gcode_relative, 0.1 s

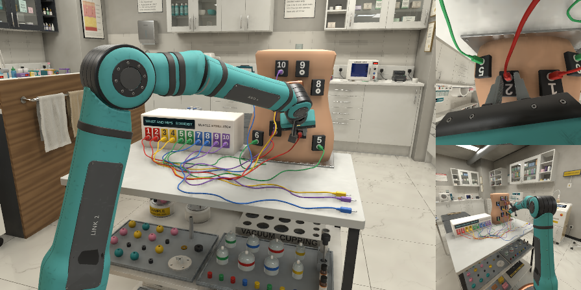R 591 -673 130, 70 -36 -62, 32 93 -17, 24. Camera -531 -265 411, 96 -10 -27, -10 -100 0

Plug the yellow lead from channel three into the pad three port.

G91 G1 X-1.5 Y0.5 Z0.6
